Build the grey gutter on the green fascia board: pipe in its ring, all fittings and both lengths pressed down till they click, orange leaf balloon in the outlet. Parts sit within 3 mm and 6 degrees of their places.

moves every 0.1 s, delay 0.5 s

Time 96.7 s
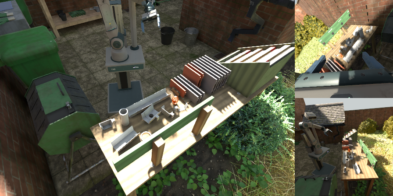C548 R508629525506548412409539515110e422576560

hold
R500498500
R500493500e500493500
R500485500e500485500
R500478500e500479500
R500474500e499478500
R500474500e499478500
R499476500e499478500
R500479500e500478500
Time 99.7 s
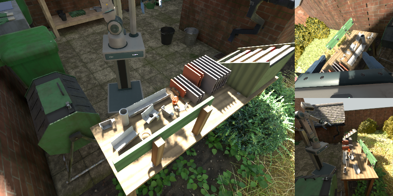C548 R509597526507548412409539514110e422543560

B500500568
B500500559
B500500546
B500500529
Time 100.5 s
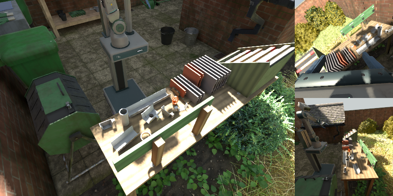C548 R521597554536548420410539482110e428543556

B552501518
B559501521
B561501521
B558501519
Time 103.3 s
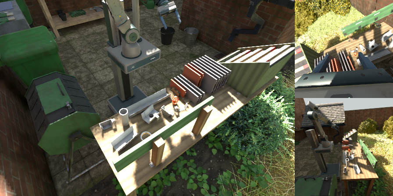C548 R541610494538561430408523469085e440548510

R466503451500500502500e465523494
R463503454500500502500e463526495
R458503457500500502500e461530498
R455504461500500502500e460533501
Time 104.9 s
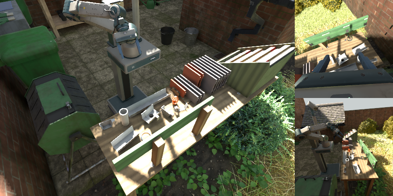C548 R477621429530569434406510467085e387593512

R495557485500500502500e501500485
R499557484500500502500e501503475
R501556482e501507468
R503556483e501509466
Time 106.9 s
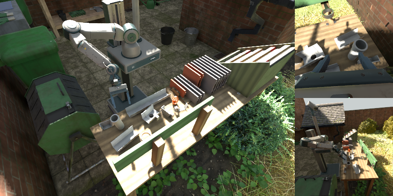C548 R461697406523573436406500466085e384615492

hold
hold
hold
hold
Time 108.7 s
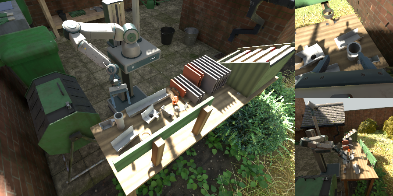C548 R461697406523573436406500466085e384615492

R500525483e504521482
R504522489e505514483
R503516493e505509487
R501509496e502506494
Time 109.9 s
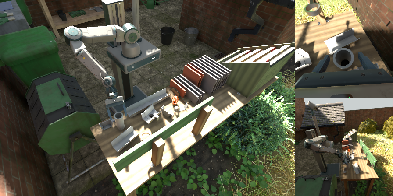C548 R455709392523573436406500466085e388620482

hold
R500500500500500500494
hold
R500500500500500500494
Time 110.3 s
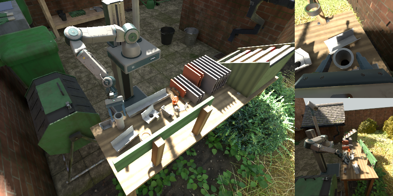C548 R455709392523573436406500466073e388620482

hold
R500500500500500500494
hold
R500498500
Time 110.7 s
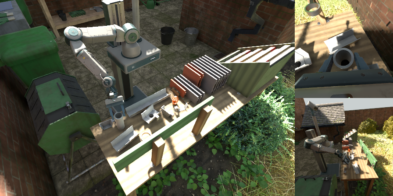C548 R455709392523573436406500466061e388621482

R500491500
R500482500
R501471501
R503463500
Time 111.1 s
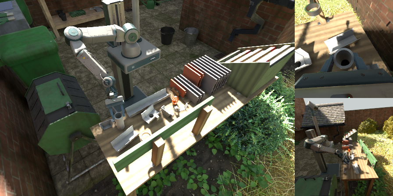C548 R455709392523573436406500466056e388621482

R509457493500501500500
R517456485500502500500
R526460478500503500500
R531464474500504500500
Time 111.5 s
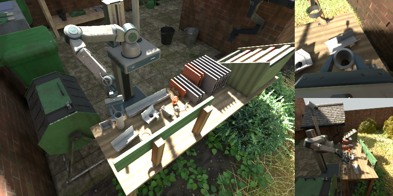C548 R455706392523573436406500466056e388617482

R534468472500504500500
R535470470500505500500
R535472470499505500500e532489475
R535472470499505500500e531492476
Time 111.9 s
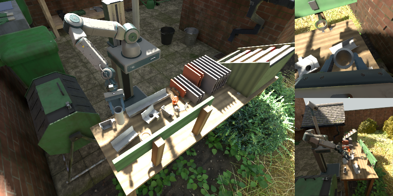C548 R459690389523573436406500467056e395600482

R535472470499504500500e532494477
R535472470500504500500e533495478
R535477470500503500500
R533485471500502500500
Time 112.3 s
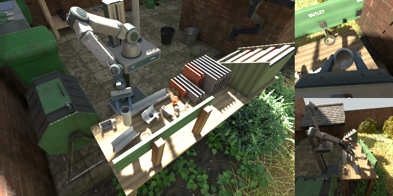C548 R472676378519574435404500473056e408589472

R526499476
R517509483
R509514489499500500500
R505514493
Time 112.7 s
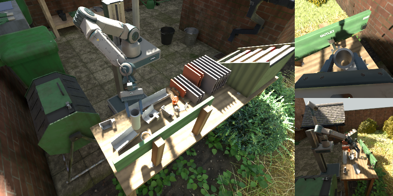C548 R486665365514574434402500479056e421587462

R503509496
hold
hold
hold
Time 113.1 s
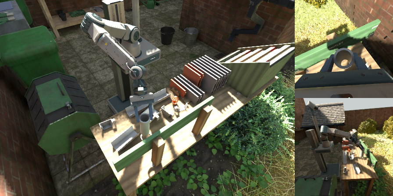C548 R497663355513574434402500481056e431590453

hold
hold
R500502501
R500505502
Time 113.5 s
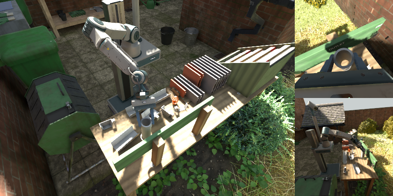C548 R498667353513573433402500481056e433594451

R500508502499500500500
R500508501
R500507500
R500506500
R499505499
R498503499
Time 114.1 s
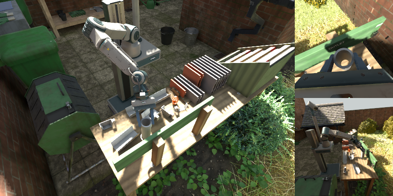C548 R498669353513573433402500481056e432594451

R501501501
R503500502
R504500500
R501500498
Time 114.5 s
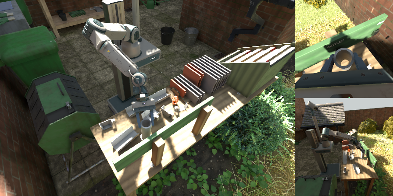C548 R498672353513573433402500481056e432595450

R498500500
R497500503
R498502502
R500503500
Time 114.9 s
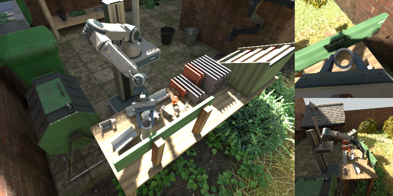C548 R499673353513573433402500481056e432596449

R501503499
hold
hold
hold
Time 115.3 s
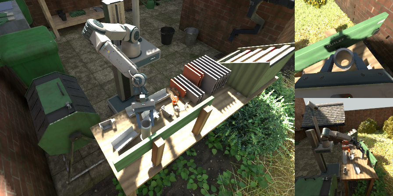C548 R498673354513573432402500481056e432596450

R500510500
R500521500
R500534500
R500540500
R499541500501500500500
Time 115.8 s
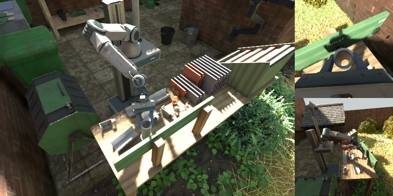C548 R498674353513573433402500481056e432597449

R499536500
R500526500
R500518501
R500508500
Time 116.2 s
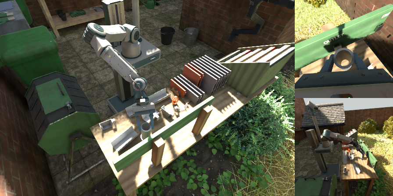C548 R498681353513573433402500481056e432601447

hold
R500500500
hold
R500500501500500500520
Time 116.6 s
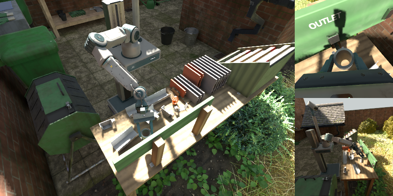C548 R498696353513573433402500481056e432611443

hold
R500500500
hold
R500499501
R499492504
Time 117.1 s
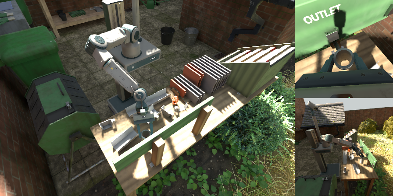C548 R498698353513573433402500481056e432613443

R498484508
R497473514500501500500
R497467522500503500500
R498475535501508499500
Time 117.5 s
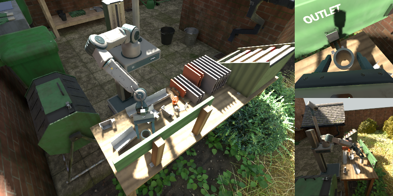C548 R498699353513573433402500481076e432613443

R501490547502513497500
R502506553502518496500
R503515554501521495500
R504519554501524494500
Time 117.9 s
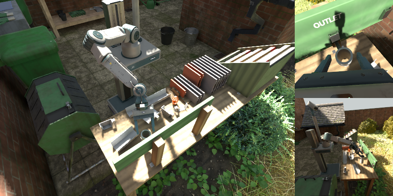C548 R497691357512573433402500482076e430608445

R503520554501526493500
R503520554500527493500e522512485
R503522555499527493500e529508484
R504523554499525494500e533511483
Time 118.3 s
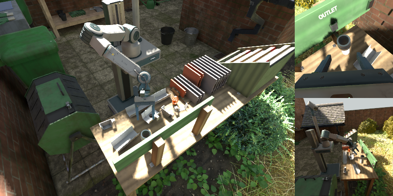C548 R498688376502574433400504502076e427600450

R504526552499523495500e538511483
R503531545499520496500e538517482
R503534536499516497500e540515485
R500532518500510498500e529515490
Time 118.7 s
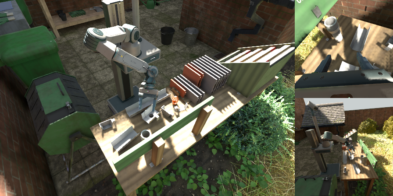C548 R499695398486575435408514536076e432605446

R499524503e514513494
R499513497
hold
R500501500500500500500
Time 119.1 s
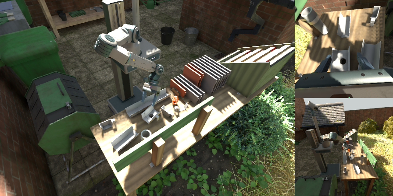C548 R501706418472575440424521562076e446610439

R500500500
R500500500500501500494
hold
R500500500500500500494
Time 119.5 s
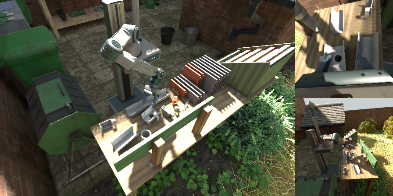C548 R501715420469575441428522566076e453615435

hold
R500500500500500500494
hold
R500500500500500500494
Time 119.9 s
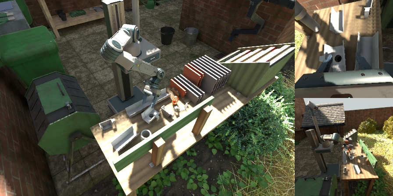C548 R501715420469575442429522567070e453615435

hold
R500499500500500500494
R500499500
R500500500500500500494
